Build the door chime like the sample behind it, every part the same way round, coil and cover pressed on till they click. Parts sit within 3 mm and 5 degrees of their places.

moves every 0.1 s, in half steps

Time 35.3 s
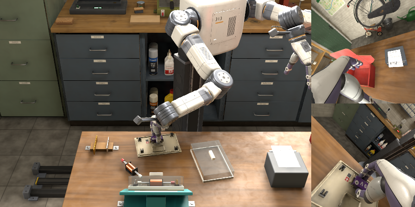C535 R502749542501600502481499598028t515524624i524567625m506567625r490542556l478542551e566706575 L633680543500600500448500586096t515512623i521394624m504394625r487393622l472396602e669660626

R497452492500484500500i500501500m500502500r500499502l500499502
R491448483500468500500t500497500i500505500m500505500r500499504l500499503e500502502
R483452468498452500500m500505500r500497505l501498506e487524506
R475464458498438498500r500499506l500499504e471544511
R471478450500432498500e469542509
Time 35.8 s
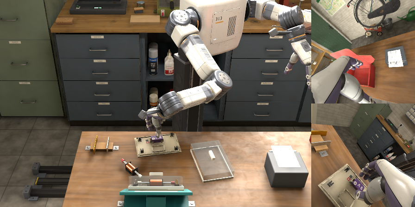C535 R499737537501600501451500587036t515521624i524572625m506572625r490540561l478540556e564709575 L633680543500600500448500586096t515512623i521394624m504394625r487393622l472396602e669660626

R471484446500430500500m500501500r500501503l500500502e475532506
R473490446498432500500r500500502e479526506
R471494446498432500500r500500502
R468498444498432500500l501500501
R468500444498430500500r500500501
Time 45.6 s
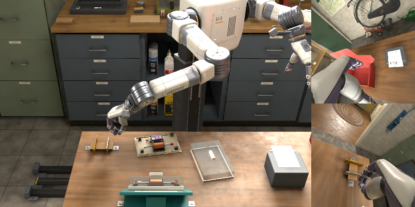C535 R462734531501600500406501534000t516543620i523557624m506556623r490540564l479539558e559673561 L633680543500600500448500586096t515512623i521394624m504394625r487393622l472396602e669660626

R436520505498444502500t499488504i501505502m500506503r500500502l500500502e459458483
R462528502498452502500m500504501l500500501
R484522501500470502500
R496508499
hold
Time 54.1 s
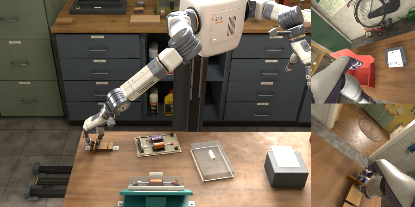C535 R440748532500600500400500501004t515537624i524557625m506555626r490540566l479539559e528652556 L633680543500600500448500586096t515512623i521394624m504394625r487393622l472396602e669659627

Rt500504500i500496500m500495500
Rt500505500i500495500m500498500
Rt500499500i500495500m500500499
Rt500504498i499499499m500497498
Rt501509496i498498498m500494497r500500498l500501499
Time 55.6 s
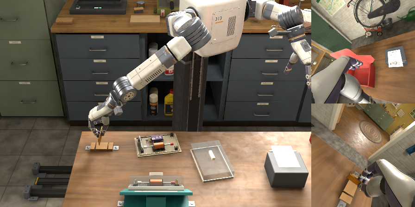C535 R449735533500600501400500497000t515540624i524554625m506553625r491541558l479540552e536643559 L633680543500600500448500586096t515512623i521394624m504394625r487393622l472396602e669659627

R603478507504494499500r499501498e589474526
R605490509502494500500e588480530
R605498509502492500500e591490534
R605498509504492499500r500502499l500501499e593500537
R605500509504494499500e586496542
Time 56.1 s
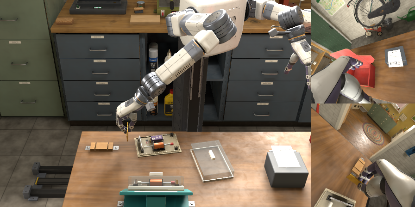C535 R476733535499600503400500491000t515540624i524554625m506553625r490543556l478541551e560640567 L633680543500600500448500586096t515512623i521394624m504394625r487393622l472396602e669659627

R605500509504494499500e573486547
R607500509504492499500e563476550
R605500509504492499500e557476551
R603502509502494500500e553478552
R605506509504494499500e547480551
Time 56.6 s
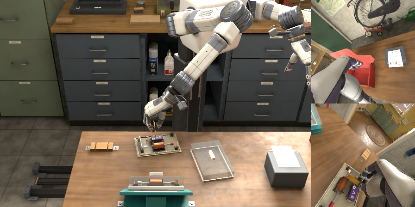C535 R503733537499600505401499486000t515540624i524554625m506553625r490543556l478542551e577635580 L633680543500600500448500586096t515512623i521394624m504394625r487393622l472396602e669659627

R601516508504492499500e537486542
R590530507504492499500e530496532
R561540504502494500500e514506510
R533542501502494498500e501512494
R510528500502496498500e496510490
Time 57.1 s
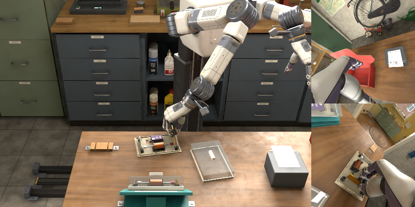C535 R519741539499600508402500479000t515540624i524554625m506553625r490543556l478542551e583635586 L633680543500600500448500586096t515512623i521394624m504394625r487393622l472396602e669659627

Re497504494
hold
hold
R500500500
R500502500498498502500
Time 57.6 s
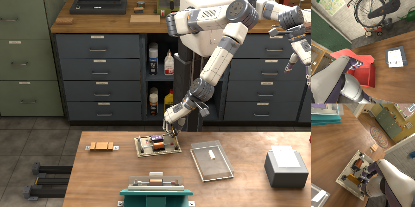C535 R519742539499600508402500479000t515540624i524554625m506553625r490543556l478542551e583636585 L633680543500600500448500586096t515512623i521394624m504394625r487393622l472396602e669659627

R502504498495492505500
R504508499495490505500
R502512500
R502512500
R499508496
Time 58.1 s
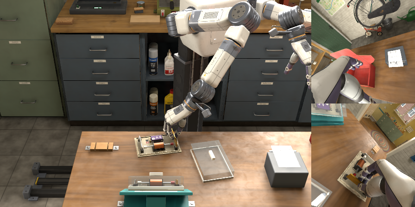C535 R520744539496600505403497475000t515540624i524554625m506553626r490543556l478542551e585639586 L633680543500600500448500586096t515512623i521394624m504394625r487393622l472396602e669659627

R501506494498500500500
R500510498
R500512502494500499500m499492496
R499512504491500497500
R499512504491500497500e498502498
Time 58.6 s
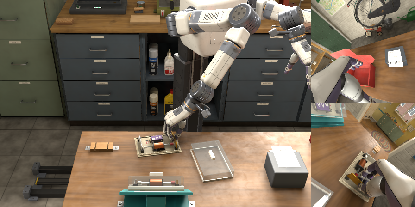C535 R520746538497600500403497475000t515540624i524554625m506553625r490543556l478542551e586641586 L633680543500600500448500586096t515512623i521394624m504394625r487393622l472396602e669659627

R501514504492500499500e498502498
R501514504e500504498
Re500504498
hold
hold
hold
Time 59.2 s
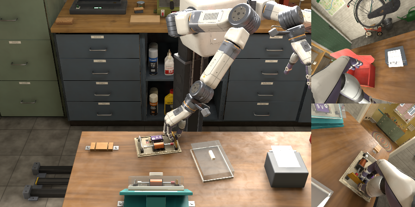C535 R520747538497600497403496475000t516540624i524554625m506552625r490543556l478542551e586640586 L633680543500600500448500586096t515512623i521394624m504394625r487393622l472396602e669659627

R500488500500500500500
R500472500
R500474500
hold
R500498500
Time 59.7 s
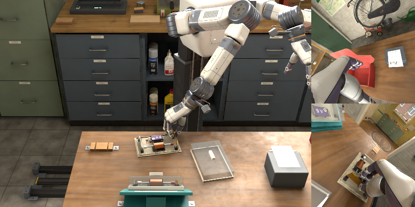C535 R520743539497600497403496475000t515540624i524554625m506552625r490543556l478542551e586637588 L633680543500600500448500586096t515512623i521394624m504394625r487393622l472396602e669659627

hold
hold
hold
R500500500514500502500t500512495
R500502498527500506500
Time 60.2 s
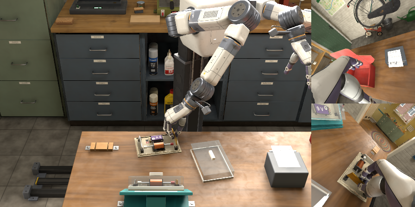C535 R520743539496600503403497474000t515540624i524554625m506552625r490543556l478542551e585637587 L633680543500600500448500586096t515512623i521394624m504394625r487393622l472396602e669659627

R499502496536500506500
R501504496534500507500
R502508498523502504500
R500514500
R500512498
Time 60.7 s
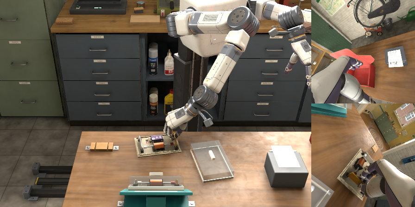C535 R520745539492597522403498475000t515540624i524554625m506552625r490543556l478542551e585643583 L633680543500600500448500586096t515512623i521394624m504394625r487393622l472396602e669659627

hold
R500506498498500498500
R500510500496500499500
R500512502492498499500
R500512502489498498500
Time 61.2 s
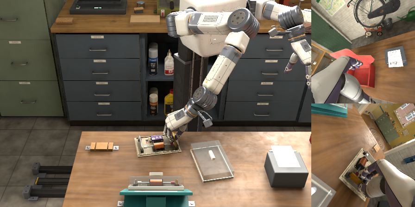C535 R519748538493598518403498474000t515540624i524554625m506552625r490543556l478542551e585644583 L633680543500600500448500586096t515512623i521394624m504394625r487393622l472396602e669659627

R500510502491500497500
R500508502494502499500e498498498
R500504502496500501500t499512496
hold
hold
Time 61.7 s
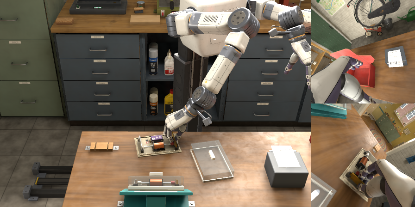C535 R520749539493599514403497474000t515540624i524554625m506552625r490543556l478542551e585644584 L633680543500600500448500586096t515512623i521394624m504394625r487393622l472396602e669659627

Rt500509497i499496499m500495498
R500498500t500503499i500499499m500498499
Rt500499500i500501500m500501500
R500496500t500497500i500503500m500503500
R500482500t500495500i500505500m500505500
R500470500t500494500i500506500m500508500r500498504l500499504
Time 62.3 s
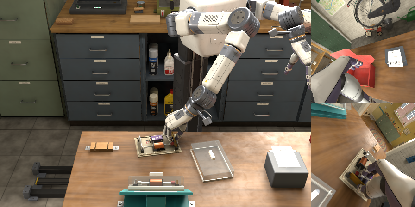C535 R520747539493599514403497474004t515536624i524557625m506555625r490543556l478542551e585643584 L633680543500600500448500586096t515512623i521394624m504394625r487393622l472396602e669659627

R500476500t500496500r500499503l500499503
R500490502r500498507l501498506
Rr500499504l500500503
Rr500500504l500500503
R500500498m501500500r500500502l500500502
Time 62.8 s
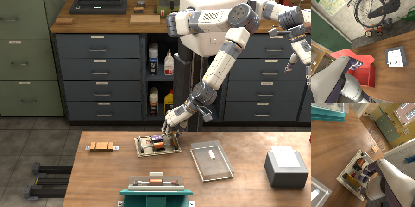C535 R520744539493599514403497474014t515533624i524561625m506562626r490541563l478540557e585641585 L633680543500600500448500586096t515512623i521394624m504394625r487393622l472396602e669659627

Rr500500502
Rr500500502
R500490500r500500502l501500501e498490498 L500490500e500494498
R500474500r500499501e498472498 L500474500e500478498
R500456500r500499501e500456500 L500456500e500458500
R500448502l500499501e500450502 L498448502e500450500
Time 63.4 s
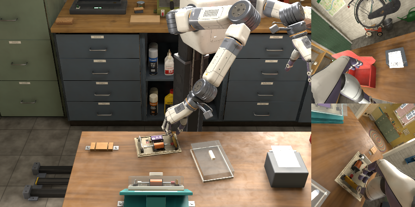C535 R520739539493599514403497474014t515532624i524561625m507562626r490540566l479540559e585636585 L633675543500600500448500586096t515512623i521394624m504394625r487393622l472396602e669655626

R500446502e500450502 L500444500e498448500
R500454500e500454500 L500454500e500454500
R500466498e499464496 L500466498e502462500
Re499482496
R500498500
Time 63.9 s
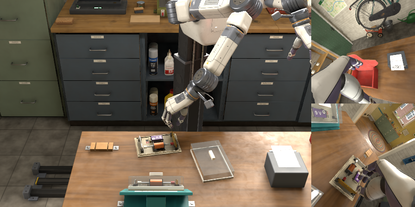C535 R519729539493599514403497474014t515532624i524561625m507562625r490540566l479539560e585625585 L633665543500600500449500586096t515512623i521394624m504394625r487393622l472396602e668645626

hold
hold
hold
hold
R516500477496502499500t500495500i500505500m500505500
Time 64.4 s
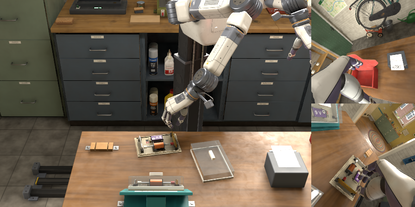C535 R520729539493599514403497475014t515532624i524561625m507562626r490540566l479539560e585626585 L633665543500600500448500586096t515512623i521394624m504394625r487393622l472396602e668645626

R535502454493504497500
R556502434491504495500e506518497 L502500500
R569502426491502497500e503520495 L502500500
R577504424491502497500e505526495
R582506430491504497500e507532495
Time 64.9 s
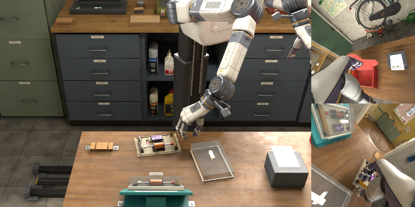C535 R536730521496600507403498477023t515528624i524566625m507567626r490540566l479539560e587631584 L633665543500600500448500586096t515512623i521394624m504394625r487393622l472396602e669645626

R587506435491504495500e510534498
R586510443491502495500e505532495
R574510457491502495500
R554506471493504495500
R528504485495502497500
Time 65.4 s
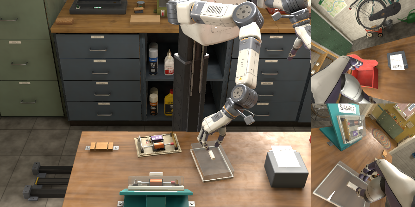C535 R554732509500600501402500481024t515528624i524566625m507567626r490540566l479539560e588638584 L633665543500600500448500586096t515512623i521394624m504394625r487393622l472396602e669645626

R509502494
hold
hold
hold
R500524500
R500546500t500505500i500496500m500494500e494526489
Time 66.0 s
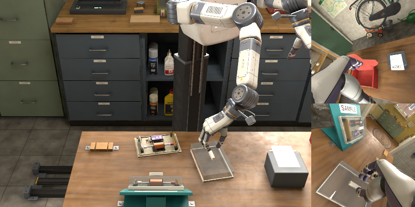C535 R554733509500600500402500480024t515528624i524566625m507567626r490540566l479539560e589640584 L633665543500600500448500586096t515512623i521394624m504394625r487393622l472396602e669645626

R498550500
R498536498i500496500m500494500
R500518500t500504500i500496500m500494499
R500506500t500503500i500496500m500494500
Rt500504500i500496500m500494500
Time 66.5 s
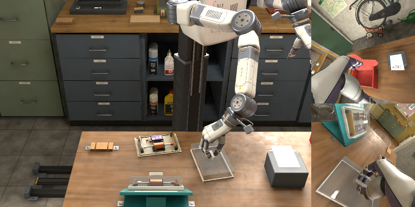C535 R554741509500600500402500480011t515533624i524560625m507558626r490540566l479539560e588645582 L633665543500600500448500586096t515512623i521394624m504394625r487393622l472396602e669645626

R500500500t500499500i500495500m499500500
Ri500495500
Ri499497500
Rt500509498i499498499m500494498r500500499l500500499
Rt501517495i498497498m500491497r500500497l501500498
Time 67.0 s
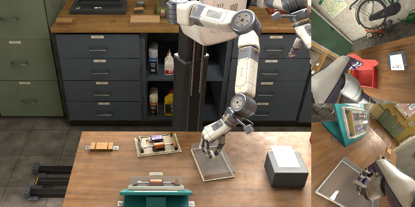C535 R554741509500600500402500480010t515532625i524556626m506557625r490540566l479539560e588645582 L633665543500600500448500586096t515512623i521394624m504394625r487393622l472396602e669645626

Rt502521493i498494497m500490496l501500497
R500494500t502519494r500500497
R500482500t502518494i499493497m499490496r500500497l501500497
R492462503500510500500r500500497e498474502
R481442509498524500500t501517494i499492497m499490495r500500497l501501498e492458499
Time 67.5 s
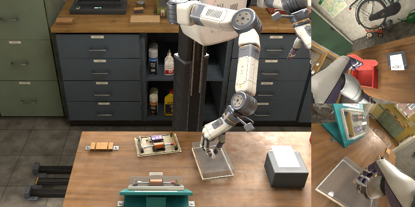C535 R554738509500600500402500482007t516535624i523557625m506556626r490540561l479539555e588643582 L633665543500600500448500586096t515512623i521394624m504394625r487393622l472396602e669645626

R459436521500542500500r500500497l500500498e480450491
R437446535500556500500e470454481
R420464542500566500500r500501497l500500498e461462474
R413482547500568500500e454470467
R411492547500568498500e442474459
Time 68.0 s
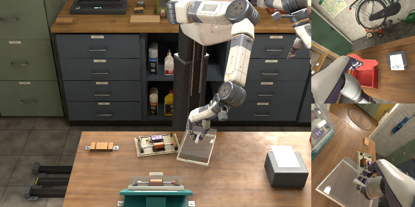C535 R538727518500600499405500530007t516535624i524557625m507556626r491541557l479539552e580632577 L633665543500600500448500586096t515512623i521394624m504394625r487393622l472396602e669645626

R411496549502568498500r499501499l500501499e434474458
R411498549502568500500e430482457
R411500547502568500500e445502464
R409502548500568500500r500502499l500501499e463524470
R413504547500568500500e473544472
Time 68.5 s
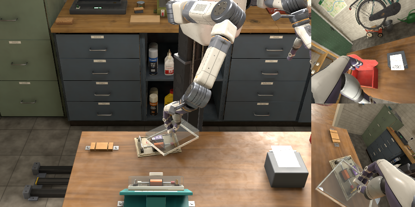C535 R515727530501600499439501579007t516535624i524557625m507556626r490542556l479540551e566630568 L633665543500600500448500586096t515512623i521394624m504394625r487393622l472396602e669645626

R424510541500568500500e469550471
R446522529500566500500
R468524517500552500500
R487516506500528500500
hold
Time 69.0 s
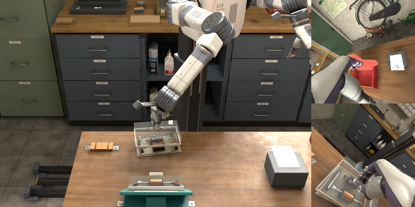C535 R503731536500600499482501598007t516535624i524557625m507556626r490543556l478541551e557640562 L633665543500600500448500586096t515512623i521394624m504394625r487393622l472396602e669645626

R502498502
hold
hold
hold
R500504498504494497500
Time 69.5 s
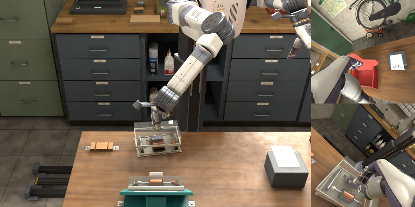C535 R503731537500600499483501598007t516535624i524557625m507556626r490543556l478541551e557640562 L633665543500600500448500586096t515512623i521394624m504394625r487393622l472396602e669645626

R501512496504488497500t500517494i499493498m499490495l500501500
R502532498504490497500
R502546498e491528493
R498542500
R498522498
